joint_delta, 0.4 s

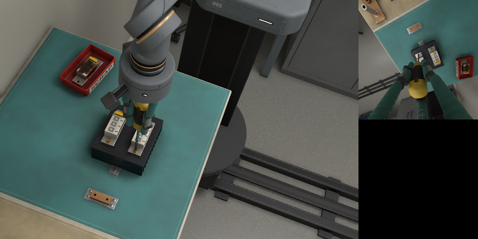R joints 59 -67 38 75 -23 80 147, 568 -74 1040, -1 0 -100, 31 -95 0, 28. Torso joints 812. Base. Camera 1113 77 1915, -55 -7 -83, -33 93 14

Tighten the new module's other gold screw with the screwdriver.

R493510495506500501028491 B500500500
